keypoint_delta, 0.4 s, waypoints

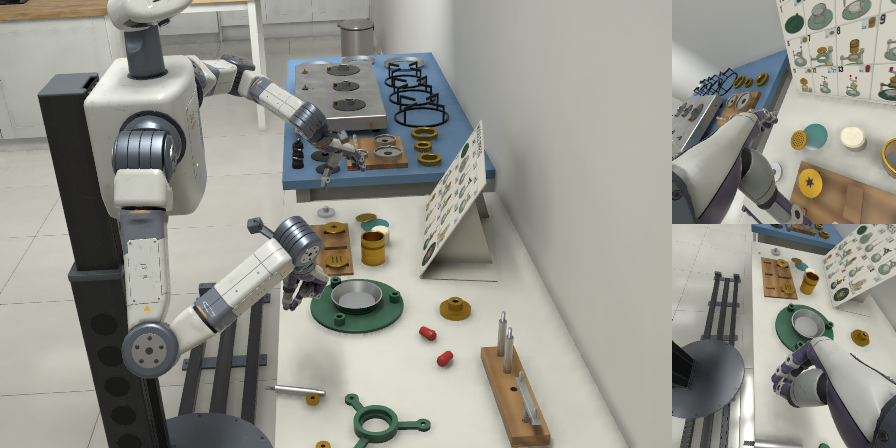R -133 893 1359, -35 94 -2, 44 18 88, 0, tips 16 43 124, 24 51 126, 6 49 125, -10 41 61, -21 40 55. L -17 876 1914, 0 100 0, -67 0 -74, 96, tips 15 28 114, 21 -122 114, 4 -123 115, -12 -122 112, -29 -119 91. Base. Camera 1047, -2 47 88, 100 4 0

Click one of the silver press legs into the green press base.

R444459403588519502579512506t499503499i499497499m500499500r500500500l500500500 L500500500500500500500500500t500500500i500500500m500500499r500500500l500499499 B500500500
